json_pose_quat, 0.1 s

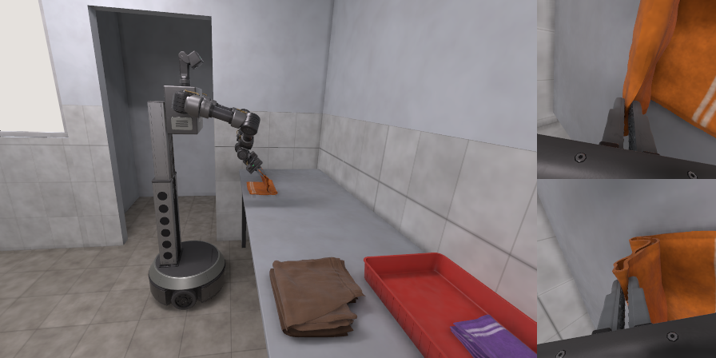R 550 -98 135, 70 -1 -71, -71 0 -70, 6. L 540 103 135, 70 0 -71, -71 0 -70, 7. Base. Camera 310 -1749 638, 16 94 -30, 99 -15 4
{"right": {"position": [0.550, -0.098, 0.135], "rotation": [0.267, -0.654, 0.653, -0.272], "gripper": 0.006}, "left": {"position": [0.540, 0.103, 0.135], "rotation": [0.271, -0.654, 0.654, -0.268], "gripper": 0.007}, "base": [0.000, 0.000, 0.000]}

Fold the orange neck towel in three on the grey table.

{"right": {"position": [0.546, -0.098, 0.132], "rotation": [0.273, -0.652, 0.652, -0.275], "gripper": 0.004}, "left": {"position": [0.535, 0.103, 0.132], "rotation": [0.277, -0.651, 0.652, -0.272], "gripper": 0.005}}
